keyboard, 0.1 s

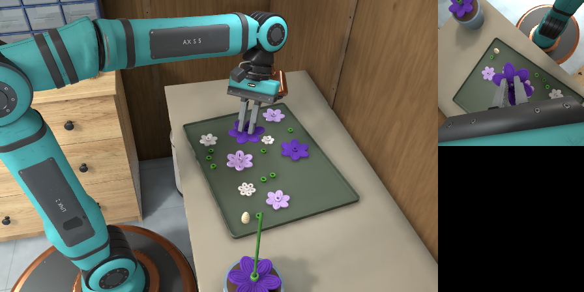R 63 605 728, -15 91 -39, -92 1 38, 14. Camera 785, 0 67 74, 100 1 0

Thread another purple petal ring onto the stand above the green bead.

> r12 s20 x1
